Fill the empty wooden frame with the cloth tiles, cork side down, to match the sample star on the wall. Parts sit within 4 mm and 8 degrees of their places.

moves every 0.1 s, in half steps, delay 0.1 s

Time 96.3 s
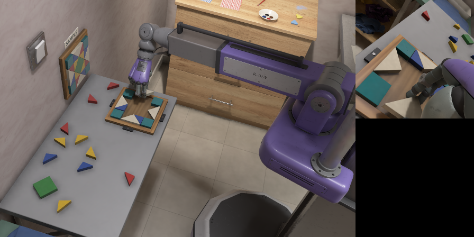C547 R498758516505600506474507404027t515527622i524568623m506570622r492528564l483531556e520702528

R501518498
R500512494
R501510496t503520493i498488497
R501510498
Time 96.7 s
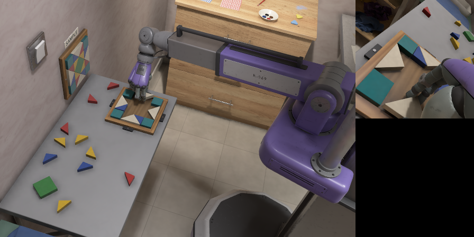C547 R498762515505600506472507404027t515527622i524568623m506570622r492528564l483531556e521705527

R502506501
R503502503498500501500t502515495i498491498m500493498
Rt501505499i499497500m500498500r500500499
Rt500499500i500501500m500501500r500500501l500500501
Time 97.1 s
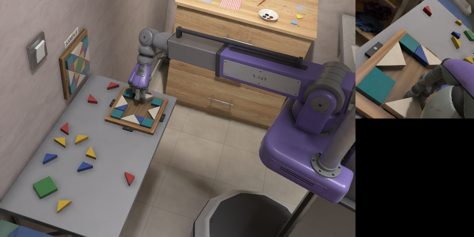C547 R498764515505600506472507404027t515526621i524568623m506570623r492528564l483531556e521707527

R502500501r499500500l499500500
Rt500499500m500501500r500500499l500500499
Rt500499500i500501500m500501500r500500499l501500500
Rt500497500i500503500m500503500l501500500
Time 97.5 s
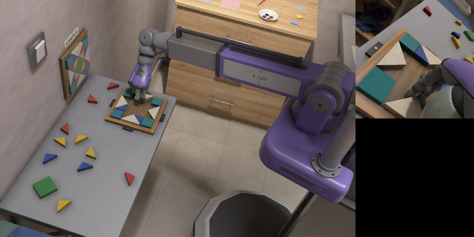C547 R498764516505600505472507404031t515525622i524570623m506572623r492528564l483531556e521707528

Rt500494500i500507500m500506500r500500503l500500502
Rt500493500r499501506l500500509
Rt500494500i499503500m500502500l500500507
R502488499t500498500m500499500r499502509l500501510
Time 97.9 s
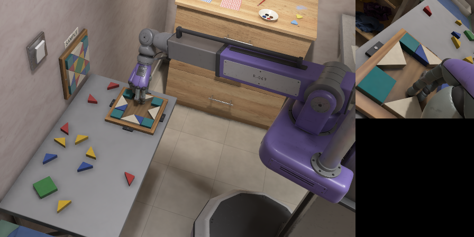C547 R498764516505600506472507404042t515519622i524576623m506577623r492529569l483530561e521707528

R502472499t500501500
R493460504t500501500r500502505
R479454512501502502500r500501503l499502504
R456460521499506502500l500501502
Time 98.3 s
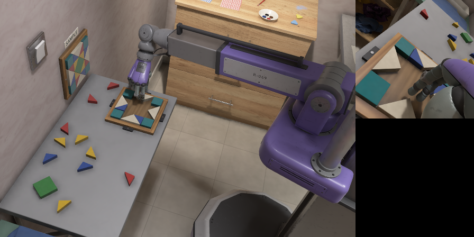C547 R497760516505600506472507404042t515519622i523576623m506576623r492531576l483531567e520704528

R438480529497508503500l500501502
R419494538495510504500
R410502543495510504500l500500501
R412506542497510505500
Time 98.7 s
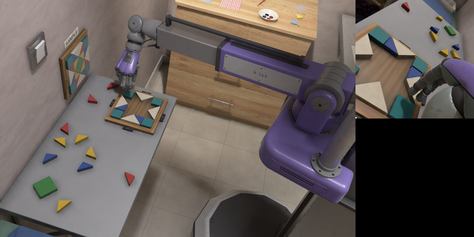C547 R482755523503600503466504406042t515519622i523576623m506576623r492531578l482532570e510700534

R418510539497510505500
R434512532497508505500
R452512522497506503500
R472508512499504502500
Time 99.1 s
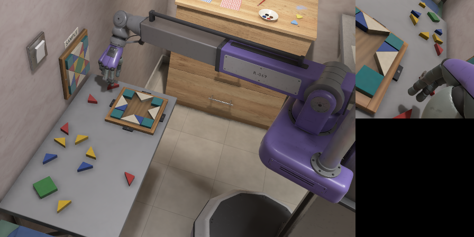C547 R467757530501600501461501408042t515519622i523576623m506576623r492531578l482532570e495703543

R489504505
hold
hold
hold
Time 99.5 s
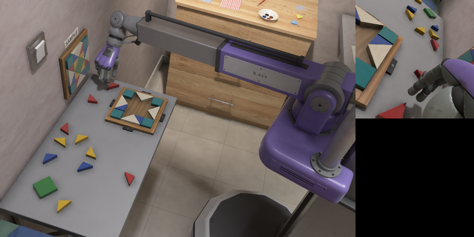C547 R463758531501600500459500409042t515519622i523576623m506576623r492531578l482532570e492705545

R502512501
R504528501
R504532501
R504526499t500501500i500497500m500498500
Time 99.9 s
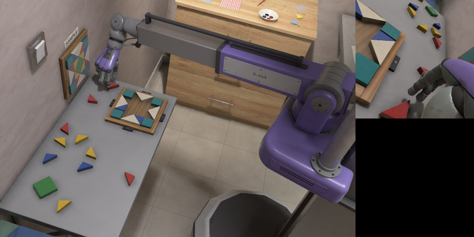C547 R463762531500600500459500409042t515519622i523576623m506576623r492531578l482532570e492707545

R502518499t500504500i500494500m500495500
R502510499t500508500i500491500m500492500
R502502501t500511500m501490500
R502500501t500510500i500493500m501495500
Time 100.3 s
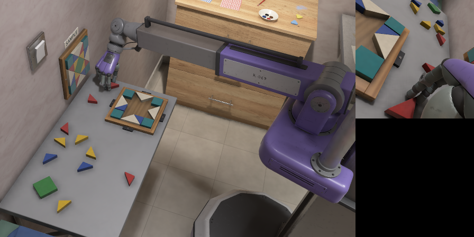C547 R463766531500600500459500409031t515524622i523569623m506570623r492531578l482532570e492711545

Rt500498500i500498500m500495500
Rt500501499i500496499m500498499
Rt501507498i499493499m500496499r500500498l501500499
Rt502515496i499492498m500495498r500499496l501499496
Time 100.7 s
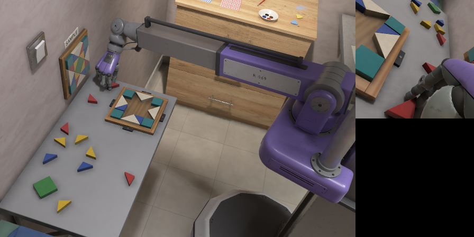C547 R463766531500600500459500409026t515525622i524566623m506565623r492531578l482532570e492711545

Rt502517495i499492498m500494498l502499496
Rt502517495i499490498r500499496l502499496
Rt502514496i498489498r500499496l502500496
Ri498487497r500499496l501499496
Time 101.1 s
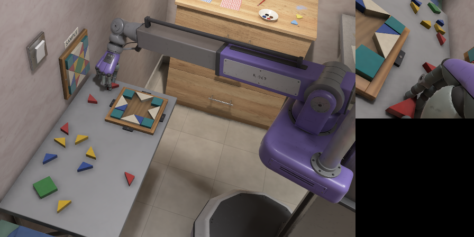C547 R463766531500600500459500409019t515530621i525567623m506561622r492530574l484531565e492712545

Ri497487497r500499496l501499496
Rr500499496l500499496
R502488499
R502472499r500499496
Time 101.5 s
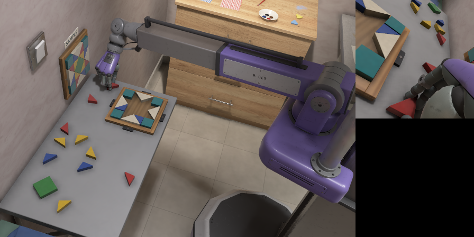C547 R463766531500600500459500409019t515530621i525566623m506561622r492529570l484530560e492712545

R508458491r500499496l500501499
R519452480
R534462459r500500496l500501499
R549478440498498501500
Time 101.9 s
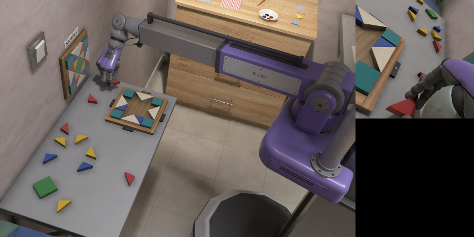C547 R466758528500600500459500409019t515530621i524566623m506561621r492528567l483530558e494705543

R561492424
R568498413498500499500
R568498413498500499500
R562498421
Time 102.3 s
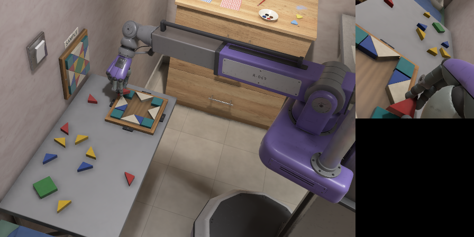C547 R478757512500600499459499409019t515530621i525566623m506561621r492528565l483531557e506703530

R552502435
R538508453498500499500
R525508470
Rt501513496m500499500r500501498l501500500
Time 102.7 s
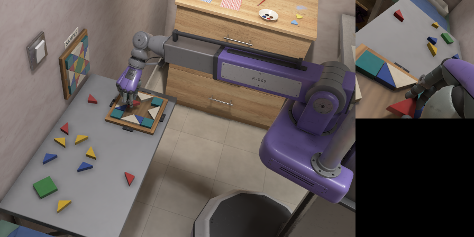C547 R487758500501600498460499409019t515530621i525566623m506561621r492528565l483531557e517704517

hold
R501498502498500501500
hold
R502498501
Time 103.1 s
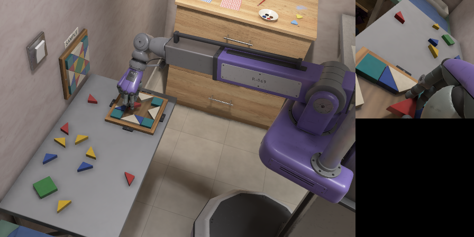C547 R488758499501600498460498409019t515530621i525566623m506561622r492529565l484531557e518704516

R502500501
R502508501
R504518499
R504522499
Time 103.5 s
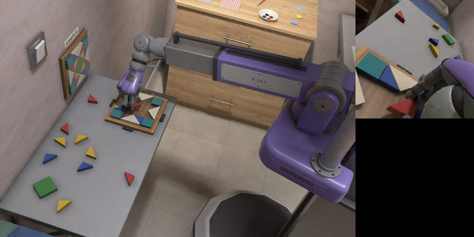C547 R488759499501600497460498409019t515530621i525566623m506561622r492529565l484531557e518705516

R502520499t501509498i498490498
R502514501t500503499i499497499m500499500r500500499
R502508501t500499500i500501500m500501500r500500499
Rr499500500
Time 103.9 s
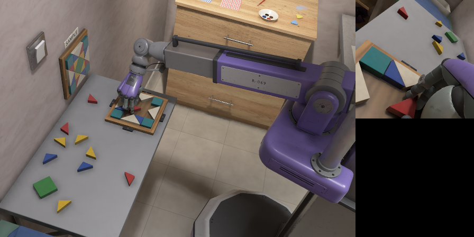C547 R488764499501600497460498409020t515529621i525567623m506561622r493529565l484531557e518709516

R502500499t500499500i500501500m500502500r499500500
Rt500499500r500500499
Rt500497500i499502500m500504500r500500499
Rt500493500i499506499m500511500r500500503l500499503
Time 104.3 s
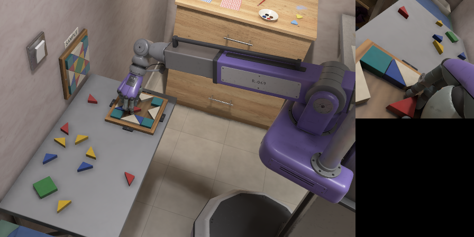C547 R488764499501600497460498409023t515528621i525569623m505562622r492529565l484531557e518709516

Ri499507499m501514500r499501507l499500508
Ri498506499m501514501r499501505l499500507
Ri499501500m501505501r500500503l499502510
R503494503495500504500t500499501m500499501r500501503
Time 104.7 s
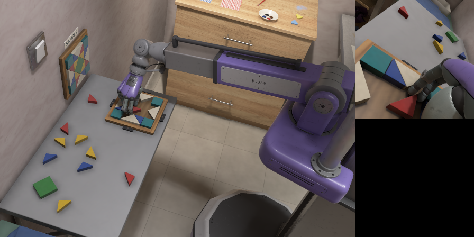C547 R488764499501600497460498409039t515522621i524576622m506575622r492529571l483530562e518709516

R506486505484500509500i500498500r500501503
R509484502475500514500r499501503l501501503
R515490496471500515500r499501503l501501502
R513498488475500514500r500501503
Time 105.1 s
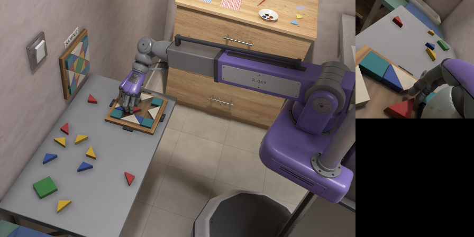C547 R489762498494599485460484410039t515521622i523575623m506575623r492531575l482532569e520711520

R501500481l500501502
R487498477r500500501
R480498473
R478498473
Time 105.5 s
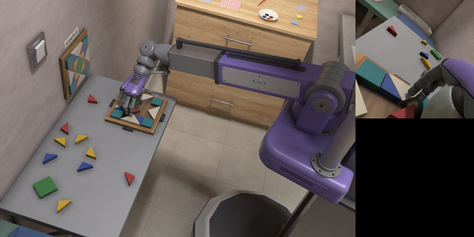C547 R488762495489597477461475411039t515521622i523575622m506575623r492531578l481533570e522714520

R480498475l501500500
R486498479498500501500
R489498484
R495498491
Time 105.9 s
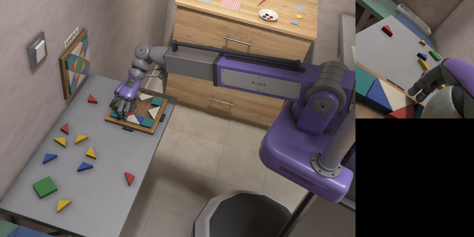C547 R484762489490597476461474411039t514521622i523575622m506575623r491531578l482533570e518714516

R499498496
hold
hold
R505482503
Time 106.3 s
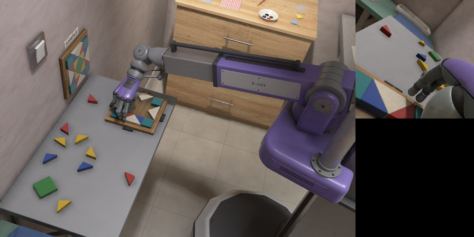C547 R483762488490597476461474412039t514520622i523575622m506575623r491531578l482532570e517715515

R505466503t501499500i501502501m500502500
R496460487502500499500
R484466465504500499500
R470480440507502496500
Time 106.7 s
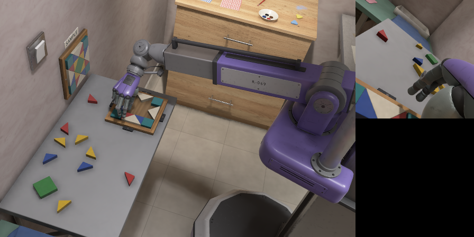C547 R483757487490597477461475411041t515520622i524576623m506576623r491531578l482532570e517710514

R460490420509504495500
R451496404512504497500
R447498397512504497500
R446498395511506495500
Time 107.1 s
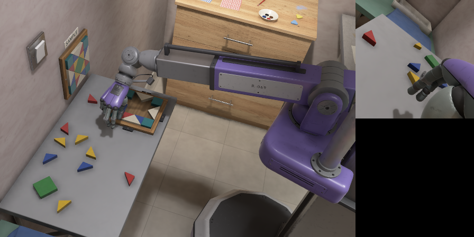C547 R473755469493599485458483411042t515520622i524577623m506576623r491531578l482532570e510706499

R446498395511506495500
R446498395512504497500
R447502397512504497500
R451506404511504495500
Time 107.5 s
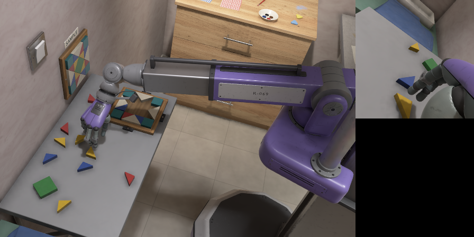C547 R461755448497600493455493411042t515520622i524577623m506576623r491531578l482532570e498703477

R456510413509504495500
R468512434506502498500
R478510454504502499500
R491506478
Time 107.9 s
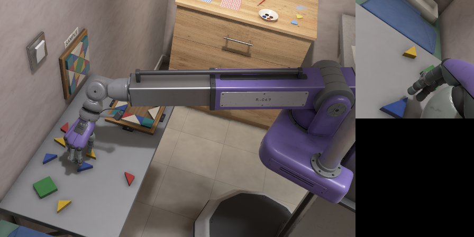C547 R453757433500600499453500412042t515519622i524577623m506576623r491531578l482532570e488703459

R498500494
hold
hold
hold
R502514501
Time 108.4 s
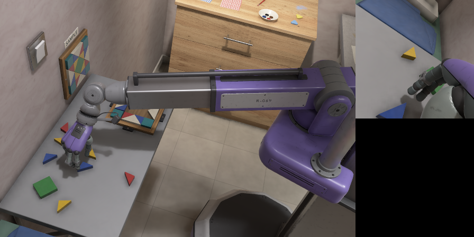C547 R452758430500600500452500412042t515519622i524577623m506576623r491531578l482532570e487704456

R502528501
R502532501
R502526501501500502500t500503500i500492500m500498500
R502518499t500506500i500489500m500494500
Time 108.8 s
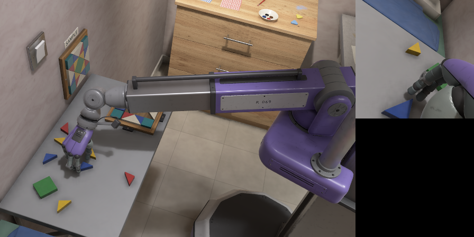C547 R452764430500600500452500412042t515520622i524576623m506576623r491531578l482532570e487708456

R502510499t500510500i500489500m500491500
R502504499t500511500i499492500m500489500
R502500501t500502500m500494500
Rt500498499m500494499
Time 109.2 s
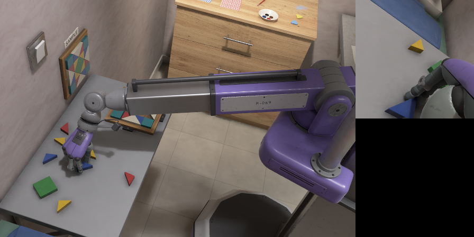C547 R452766430500600500452500412025t515527623i524566623m506567623r491531578l482532570e487711456

Rt501506498i499496499m500498499
Rt501514496i499494499m500497499r500499497l501499498
Rt502520494i499492498m500496498r500499496l501499496
Rt502520494i499490498m500494498r500499496l502499496
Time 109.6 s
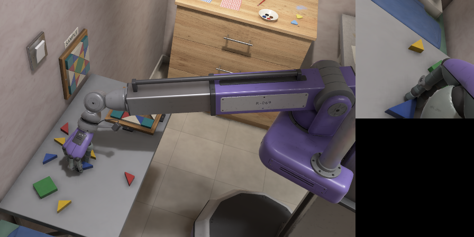C547 R452766430500600500452500412023t515527622i524566623m506565623r491531577l482532569e487711456

Rt502516495i498488498r500499496l502499496
Ri498487497r500499496l502500496
Ri497486497r500499496l501499496
Rm500497499r500499496l501499496
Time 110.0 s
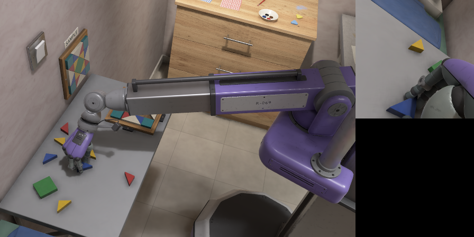C547 R452766430500600500452500412019t514530622i525566623m506562622r492530573l483531564e487711456

Rr500499496l501499496
R502488501
R502472501r500499496l500500498
R507460508
R517454522t503515495r500500496l500501499
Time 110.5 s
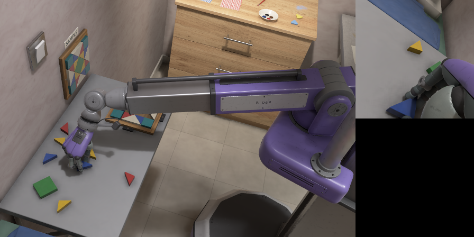C547 R452764430500600500452500412019t514530622i524566623m506562622r492528569l484530559e487709456

R529460544
R544478564498498499500
R554492578m500498499r500500497l500501499
R559498587
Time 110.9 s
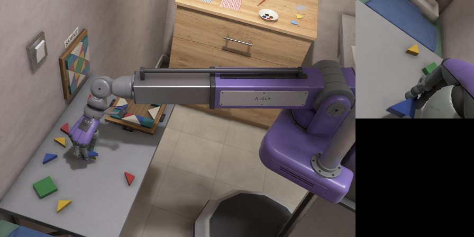C547 R457757438500600500453500412019t515530622i524566623m506562622r492528566l483531557e492703463

R562498592499498498500
R564498592
R564498592499498498500
R562500592499498498500
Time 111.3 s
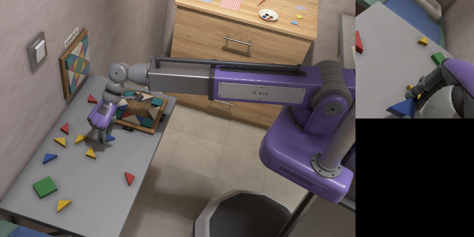C547 R468757454500600499454499411019t515530622i524566623m505562622r492528565l483531556e504703479

R563500594
R563498594499498498500
R562498592499496498500
R563498594
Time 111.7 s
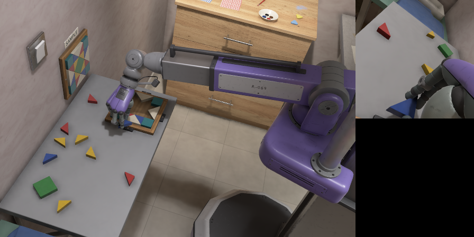C547 R481757473501600498455498411019t515530622i524566623m505562622r492528565l483531556e515703496

R559498589
R556498584499498498500
R547502568
R534508551
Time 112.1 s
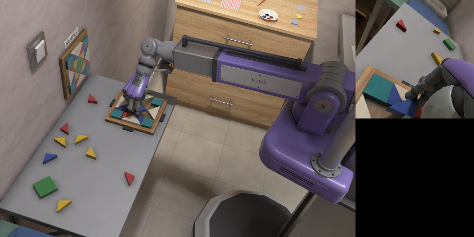C547 R495757494501600497456497410019t515530622i524566623m505562622r492528565l483531556e525703511

R519508530
R510504514
hold
hold
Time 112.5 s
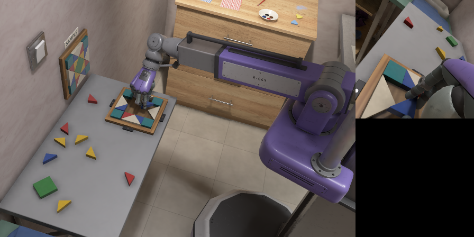C547 R500758501502600496457497410019t515530622i524566623m505562622r492528565l483531556e529704517

R500498500
R500500500500498500500t503514496i497485497m501499500r500501498
R502508499501496502500
R502518499501496504500
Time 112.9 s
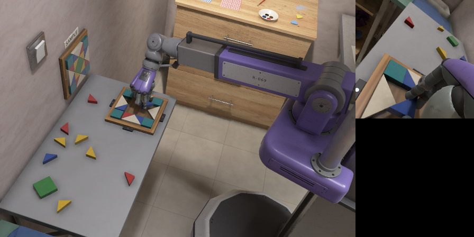C547 R500759501502600497457498410019t515530622i524566623m506562622r492528564l483531556e529704517

R502522499i498488497
R502520501t502512497i498491498
R502514501t501504499i499497500r500500499
R502508501t500499500i500501500m500501500r500500501
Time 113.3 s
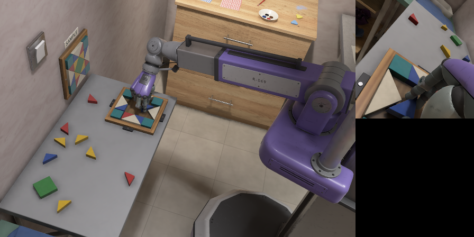C547 R500763501500600497459498409020t514528622i524565623m506562622r492529564l483531556e529708517

Rr500500501
R502500499t500499500i500501500m500502500r499500500
R502500499m500502500r500500499
Rt500497500i499504500m500505500r499500500
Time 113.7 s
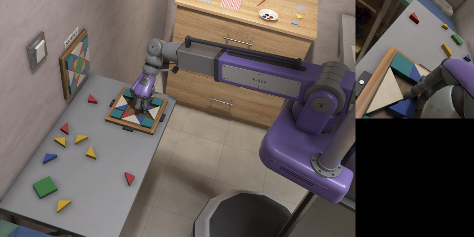C547 R500764501500600497459498409023t514527622i525567624m506562622r492529565l483531556e529709517

Rt500494500i499509500m500510501r500500503l500500502
Rt500494500i499513499m501513501l500500508
Rm501513501r500501509l500500510
Ri499502498m501510500l500500506
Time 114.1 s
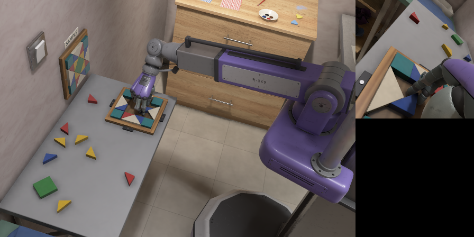C547 R500764501500600497459498409036t514522622i524576624m506571622r492529567l483531558e529709517

Ri500496500m500501500r499501504l500501507
R502492501498500501500t501500500i500494500m500496500r499501503l500501506
R503476503491500505500r500501503l500500504
R498464499486500508500r500501503l500501502
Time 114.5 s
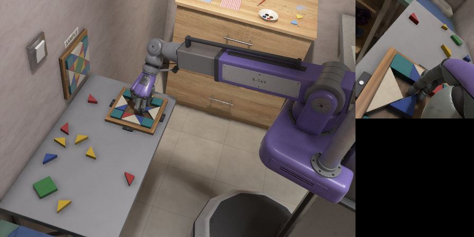C547 R500763501500600496459497409040t515521622i524575623m506576623r491530576l482532568e529709517

R480470483482500509500l500501502
R466484468482500509500
R466496468482500509500
R475506478484500509500
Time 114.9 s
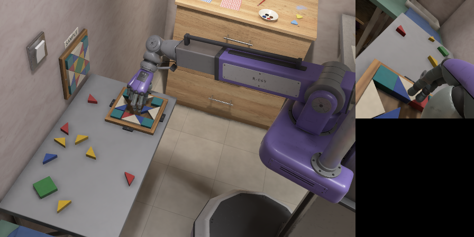C547 R495759496494599484459483410039t515521622i524574623m506574623r491531578l482532570e528708519

R489516491488500508500
R502520499493500504500
R514512506497500503500
R524504512
